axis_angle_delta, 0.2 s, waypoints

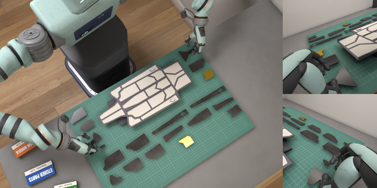R 515 -293 48, -3 50 -87, 100 9 2, 14, tips 14 20 91, 14 57 91, 6 36 62. L 464 275 47, -5 -49 -87, -99 13 -2, 13, tips 14 -21 91, 14 -56 91, 5 -37 62. Base. Camera 698 -192 1016, -21 17 -96, 63 77 0

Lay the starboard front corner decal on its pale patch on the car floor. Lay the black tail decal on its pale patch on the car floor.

right position: 0.1 -0.1 -0.9; rotation: -0.58 0.48 0.66 0.2; gripper: 1.3; thumb: 0.0 0.2 0.0; index: 0.0 0.0 0.0; middle: 0.0 0.0 0.0
left position: 0.0 0.1 -0.8; rotation: -0.25 0.89 -0.39 0.2; gripper: 1.1; thumb: 0.0 0.0 0.0; index: 0.0 0.2 0.0; middle: 0.0 0.0 0.0
base: 0.0 0.0 0.0
